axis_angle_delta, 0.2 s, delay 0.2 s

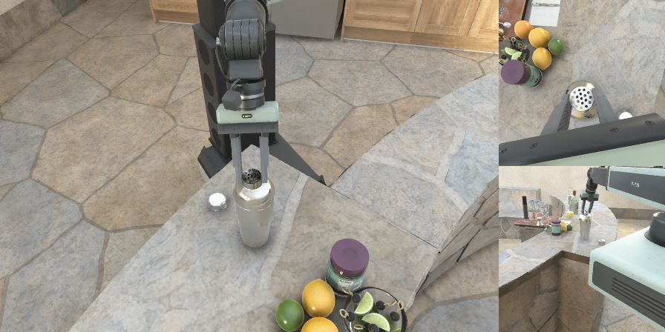R 744 -408 208, 34 -17 -92, -51 -86 -4, 38. Camera 1205 -631 762, -63 30 -72, 47 88 -5

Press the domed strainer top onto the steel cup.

position: 0.4 -0.2 -0.4; rotation: 0.23 0.97 0.06 0.7; gripper: 2.8
